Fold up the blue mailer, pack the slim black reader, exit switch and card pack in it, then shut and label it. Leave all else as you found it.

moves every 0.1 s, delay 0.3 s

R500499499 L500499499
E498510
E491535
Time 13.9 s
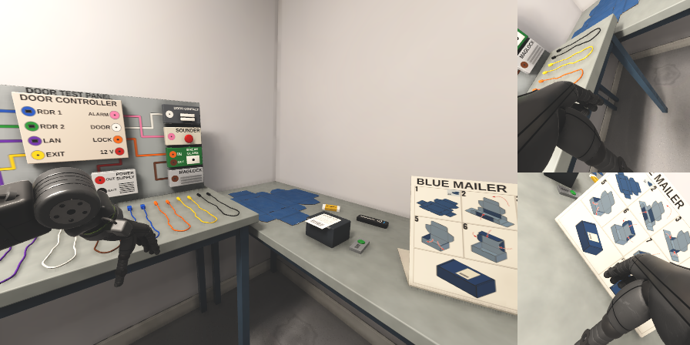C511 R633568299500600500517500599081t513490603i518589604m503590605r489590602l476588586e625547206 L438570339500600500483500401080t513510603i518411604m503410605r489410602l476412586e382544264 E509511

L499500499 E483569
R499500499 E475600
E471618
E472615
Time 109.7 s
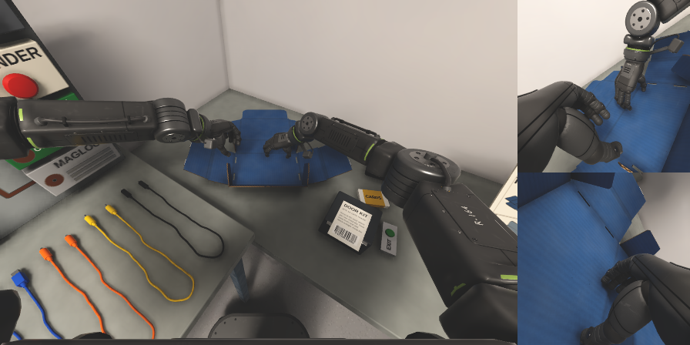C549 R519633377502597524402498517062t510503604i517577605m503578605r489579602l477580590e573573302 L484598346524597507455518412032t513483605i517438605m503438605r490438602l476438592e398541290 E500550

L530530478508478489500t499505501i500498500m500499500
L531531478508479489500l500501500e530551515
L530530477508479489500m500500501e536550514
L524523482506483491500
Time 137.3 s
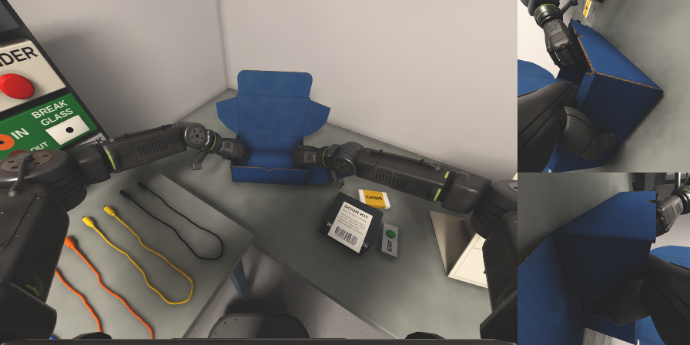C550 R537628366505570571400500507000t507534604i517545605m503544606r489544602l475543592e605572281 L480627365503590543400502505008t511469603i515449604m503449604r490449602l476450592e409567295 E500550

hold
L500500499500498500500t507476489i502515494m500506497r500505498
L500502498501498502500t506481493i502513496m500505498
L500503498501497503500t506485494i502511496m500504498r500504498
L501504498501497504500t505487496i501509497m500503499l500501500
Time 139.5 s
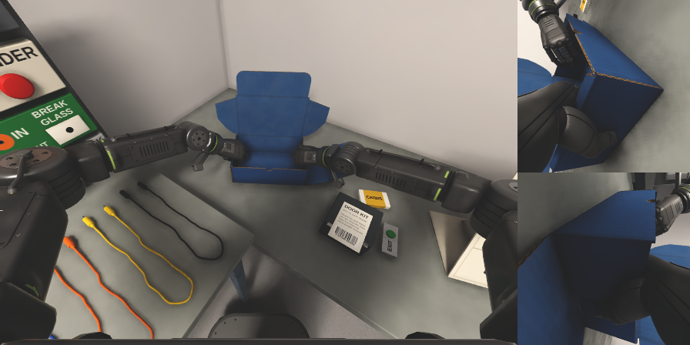C550 R537628366505570571400500507000t507534604i517545605m503544606r490544602l474543592e605572281 L480627365501590544400500502005t513469603i519451605m504450604r490450602l477450592e409567295 E500550

hold
hold
Rr500498499l502498500 Lt505472485i497518491m500507496
L500502499t504476489i498516493m500506497r500504499
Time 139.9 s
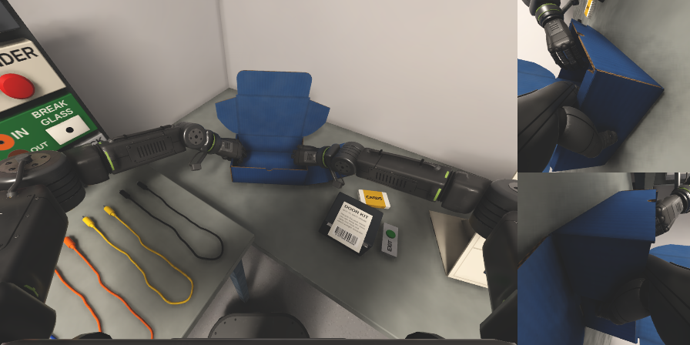C550 R537628366505570571400500507000t507534604i517545605m503544606r490544602l474543592e605572281 L480627365504590544400503504005t513469603i519451605m504450604r490450602l477450592e408568294 E500550

L500505499t504479491i497514494m500505498r500503499
L500507499t502480492i495513494l500502500
L500508498t502481492m500504498
L500510499t502482493i498512495
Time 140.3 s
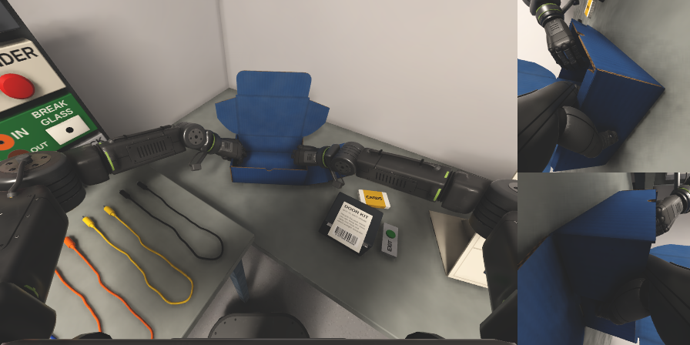C550 R537628366505570571400500507000t507534604i517545605m503544606r490544602l475543593e605572281 L480627365504590544400503504005t514469603i522452605m504451603r490450602l478451591e409568294 E500550

L500511499t503483493i499511495m500503498
L500512499t504484494
L500512499i499509496m500502499r500501500l501503499
hold
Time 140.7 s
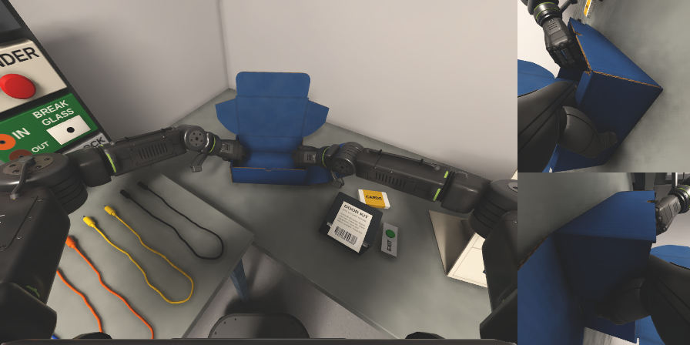C550 R537628366505570571400500507000t507534604i517545605m503544606r490544602l475543593e605573282 L480628365504589545400503504004t512469603i518453604m503451603r490451601l477451592e409569295 E500550

L499511499t503482493i499507498m500501501l500501500
hold
L499510500r500502500
Lt504483493l501502499
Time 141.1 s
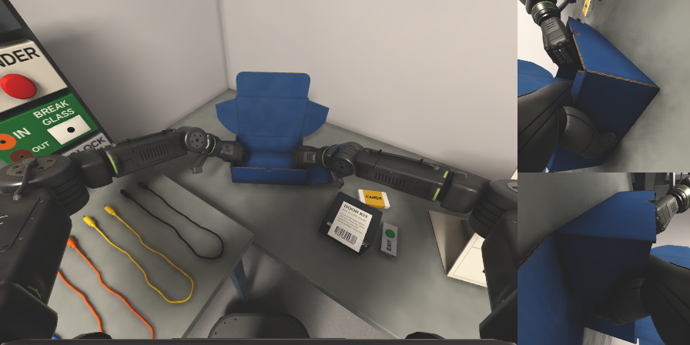C550 R537628367505570571400500507000t507534604i517545605m503544606r490544602l475543593e604573282 L480629366504589545400503504004t511470603i517453604m503452603r490451602l476451592e409570295 E500550

hold
L500509500
Rr500499500l501498499
L500511500
L500513500
L500515500
L500516500
hold
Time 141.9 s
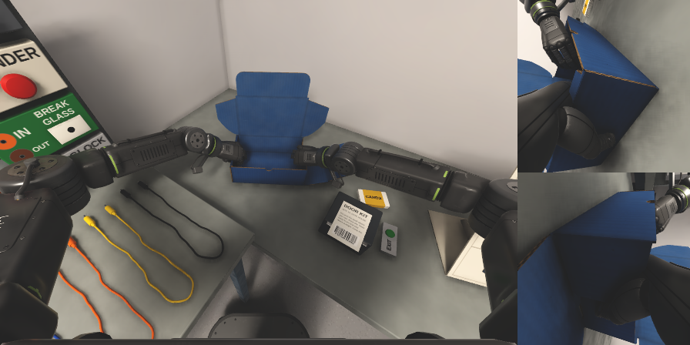C550 R537628367505570571400500507000t507534604i517545605m503544606r490544603l475543593e604573283 L480630366504590544400503503004t510469603i517453604m503451604r489451602l476451591e409570295 E500550

L499516500
L499516500
L499517500
hold
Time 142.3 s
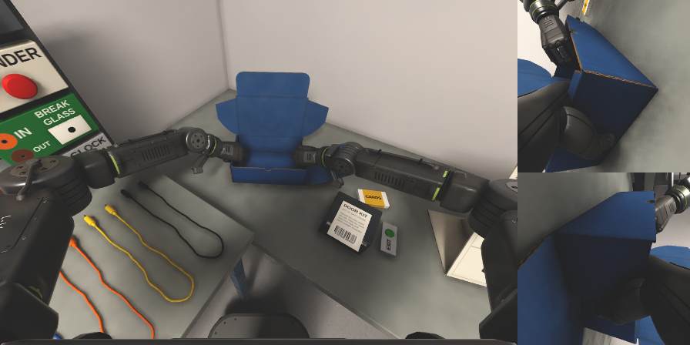C549 R537628367505570571400500507000t507534604i517545605m503544606r490544603l475543593e604573283 L480630366504590544400503503004t510470603i517453604m503452604r489451602l476451591e410571296 E500550

hold
hold
L499516500
hold
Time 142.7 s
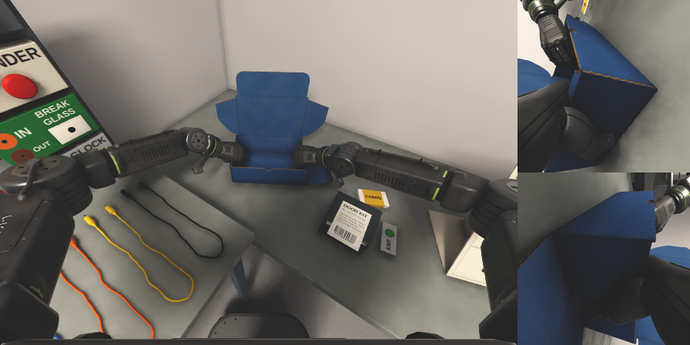C549 R537628367505570571400500507000t507534604i517545605m503544606r490544603l474543593e604573283 L480631366504590544400503503005t509470603i517454604m503452604r489451602l476451591e410571296 E500550

hold
R499500501499500500500t501509497i500496499m500497499l501499500
R499499501497500500500t499500500i500499500m500499500r500499500l499500500 L499517500
R499498501496500500500t500499500i500501500m500501500r500501500l500501500
R500497502495500500500t500499500i500502500m500502500r500502500l501501500
R500497502495500500500t500499500i500503500m500503500r500503500l500502500
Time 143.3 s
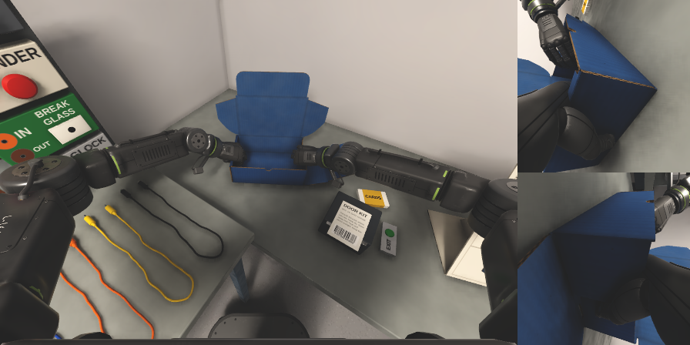C549 R537628367505571571400500507000t507533604i518546605m503545606r490545603l474543593e604572284 L480631366503590544400503503005t509470603i517454604m503452604r489451602l476451591e410571296 E500550

R500495500495500500500t500498500i500503500m500503500r500504500l500504500
R499480489493500501500t502492500i500508500m500509500r500507499l501510499
R499465477491501501500t504487500i500513500m500512499r500511499l502517499
R498460475489507502500t505483500i500517500m500513499r500514500l501518499
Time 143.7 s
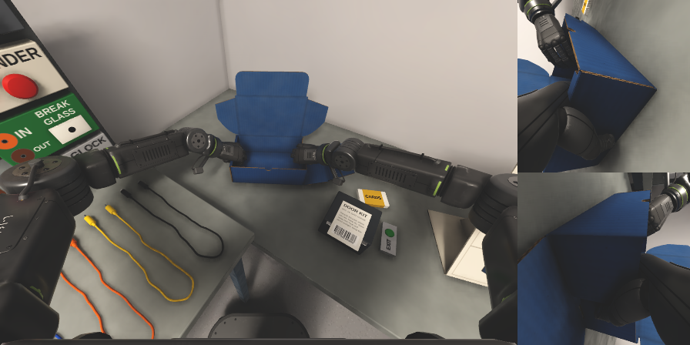C549 R537627367505574567400500507005t506531605i518548605m503548606r490547603l474545593e604570285 L480631366504590543400503503005t509470603i517454604m503452604r489451602l476451591e410571296 E500550

R498464479487513502500t504482500i500519500m500514500r500516500l500518500
R497471486486518503500t502482500i500518500m500516500r500519500l500517499
R498474490486521503500t501488500i500511500m500515500r500515500l501512499 Lr500503499l501501500
R502478492486522504500e501488501
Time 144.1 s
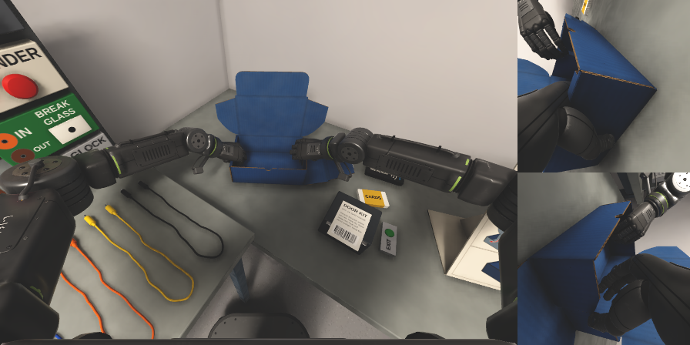C549 R537616360507581559401499512037t511514605i518566605m503562605r490562602l476565592e608565282 L480631366504590543400503503005t509470603i517454604m503452604r489451602l476451591e410571296 E500550

R507482494487522505500l501502499e503488499
R515489496488522507500m500501500
R522495499489522508500
R527499500489521509500
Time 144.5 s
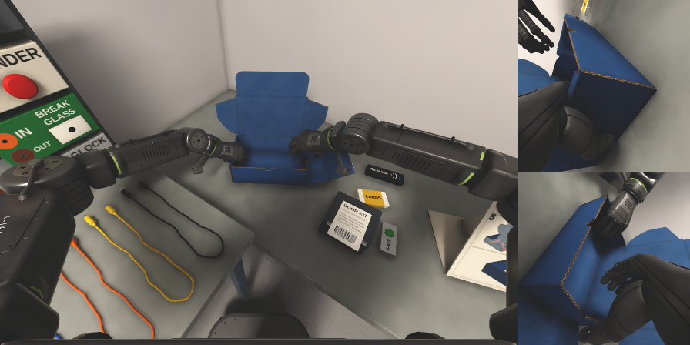C549 R538609356515589543406499535061t512503605i518576606m503576605r490576603l477577591e609562282 L480631366504590543400503503005t509470603i517454604m503452604r489452602l477451592e410571296 E500550

R530500501490521509500
R530501501490522510500
R530501502490522510500
R531501501490522510500
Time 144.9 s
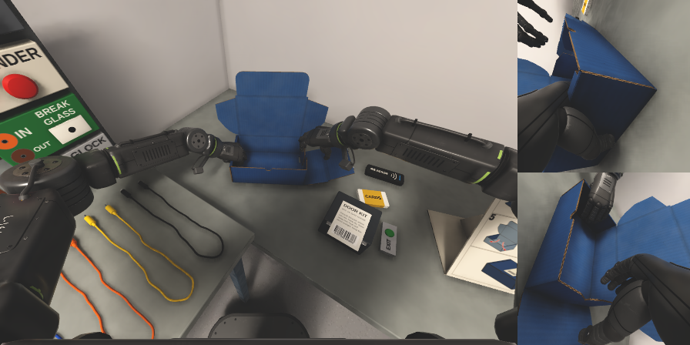C549 R546607354515595529418496556062t512502605i518576606m503576605r490577603l477575592e612560279 L480631366504590543400503503005t509470603i517454604m503452604r489452602l477451592e410571296 E500550

R531501501490522510500
R531501501490522509500
R531501501490522509500
R531501501490522509500
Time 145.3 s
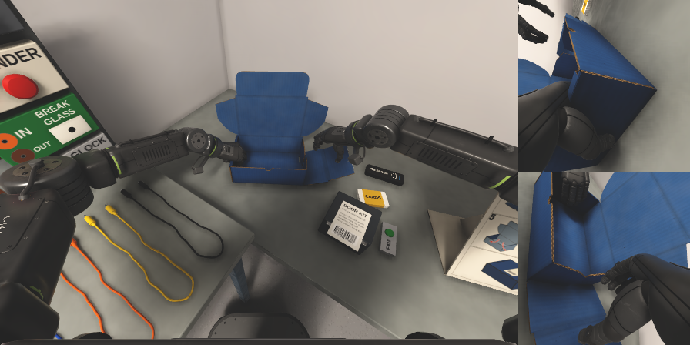C549 R555607354509598515434494575062t512502605i518576606m503576605r490577603l477575592e615560274 L480631366504590543400503503005t509470603i517454604m503452604r489452602l477451592e410571296 E500550

R532502502490522510500
R536508507492521508500
R542516513494521506500
R548524521497521503500e501502498
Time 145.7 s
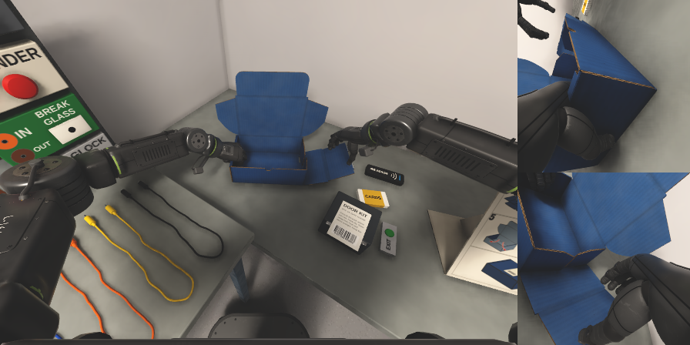C549 R565607353501600503455497589062t512502605i518576606m503576605r490577603l477575592e618560270 L480631366504590543400503503005t509470603i517454604m503452604r489452602l477451592e410571296 E500550

R550529525498520501500 L499517500
R538524520500515500500
hold
hold
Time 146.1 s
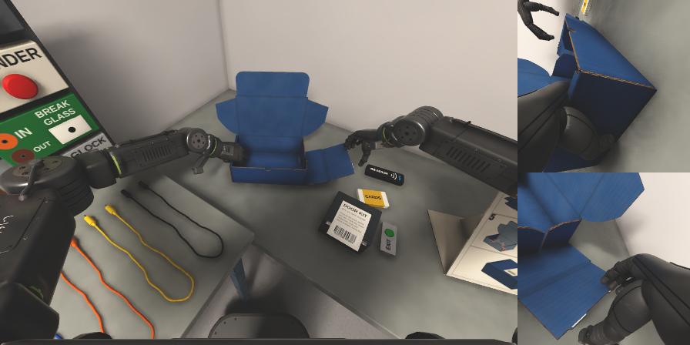C549 R579613357495600499477500597062t512502605i518576606m503576605r490577603l477575592e618561269 L480631366504590543400503503005t509470603i517454604m503452604r489452602l477451592e410571296 E500550

R502502503
hold
hold
R497515498499502502500
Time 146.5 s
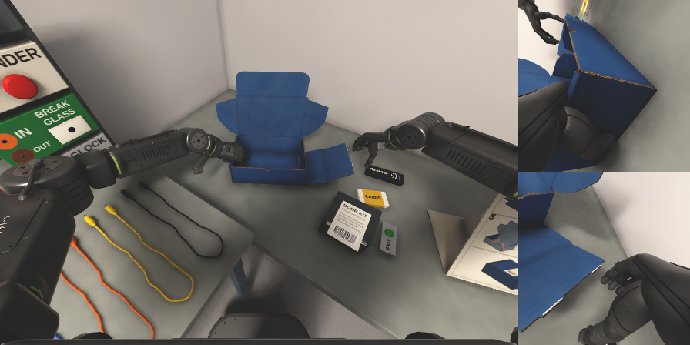C549 R585617360495600500484500599062t512502605i518576606m503576605r490577603l477575592e618562269 L480631366503590543400503503005t509470603i517454604m503452604r489452602l477451592e410571296 E500550

R494525495499503504500
R484519496499497507500
R475501499500490510500
R469479502502483511500
R467468502504479511500
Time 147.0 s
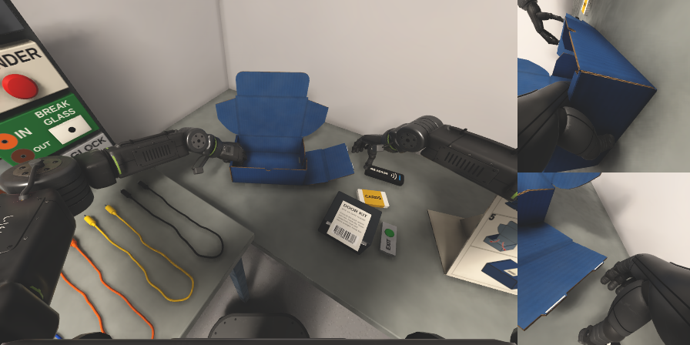C549 R584621359493600499486500599062t512502605i518576606m503576605r490577603l477575592e618563269 L480631366504590543400503503005t509470603i517454604m503452604r489452602l477451592e410571296 E500550

R468466502505477509500
R469470502506476507500
R470476503507476505500
R470481502507476504500
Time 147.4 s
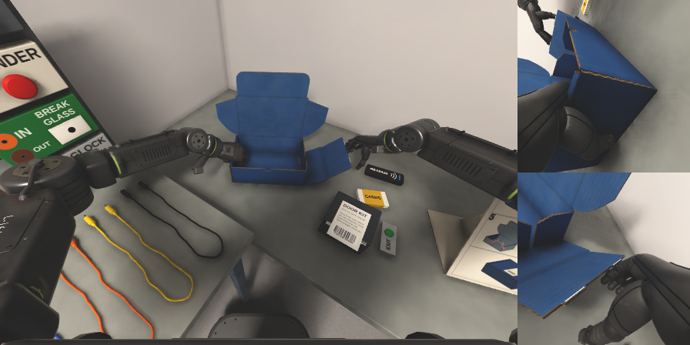C549 R575615359482598499469495595062t512502605i517576605m503576605r490577603l477575592e617563270 L480631366503590543400502503005t509470603i517454604m503452604r489452602l477451592e410571296 E500550

R471486502508476504500 L499517500
R472489502508476504500
R472492503509476503500
R473494503510477502500
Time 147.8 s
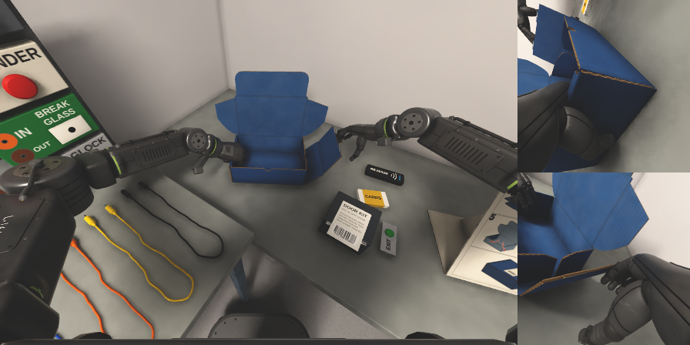C549 R565607359476597501446486583062t512502605i517576605m503576605r490577603l477575592e615564273 L480631366504590543400503503005t509470603i517454604m503452604r489452602l477451592e410571296 E500550

R473495504510477502500e487507514 L499517500
R473497504510477502500e485507516
R471500504510476502500i501500499
R470503505510477502500
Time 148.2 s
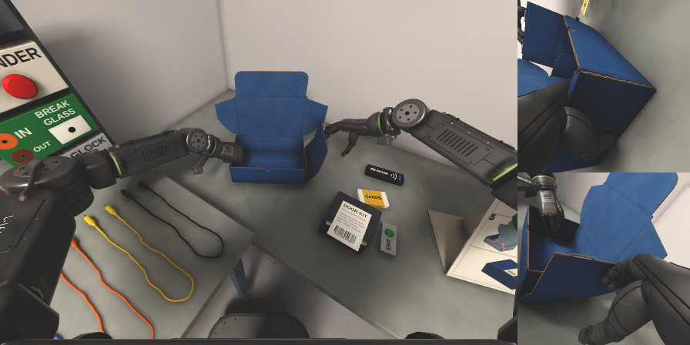C549 R557604360472596504427476564061t512502605i517576606m503576605r490577603l477575592e612567277 L480631366504590543400503503005t509470603i517454604m503452604r489452602l477451592e410571296 E500550

R470505505510477502500
R471505505510478502500i501502500
R479504504507484502500
R487503502504491501500i501503501
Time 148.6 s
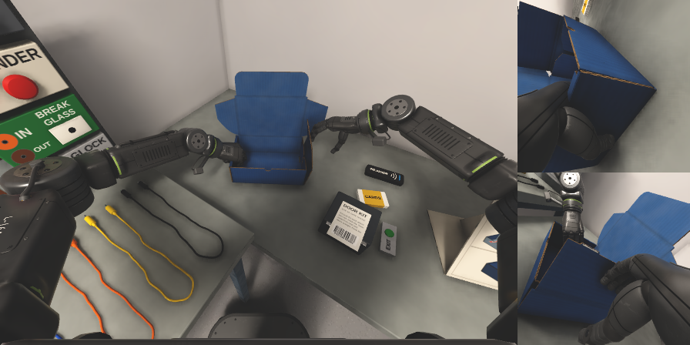C549 R548604361469595507414469541061t512502605i518575605m503576605r490577603l477575592e606571283 L480631366504590543400503503005t509470603i517454604m503452604r489452602l477451592e410571296 E500550

Ri501504500
hold
hold
Ri500504500
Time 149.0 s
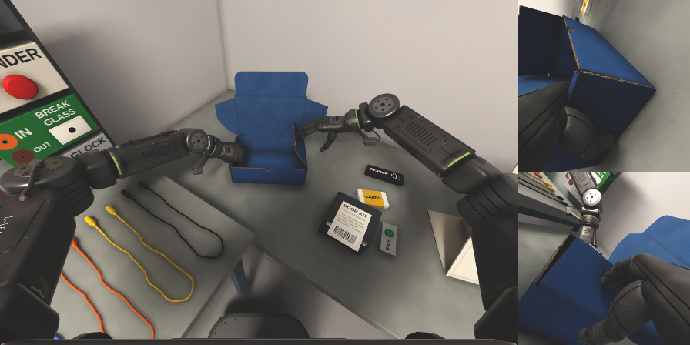C549 R542605362466594509409465523061t512502605i518574605m503576605r490577603l477575592e602573286 L480631366504590543400503503005t509470603i517454604m503452604r489452602l477451592e410571296 E500550

R495505502500497501500i500505500
R488510503500492502500
R482519504500488503500
R478527505500487503500 L499517500
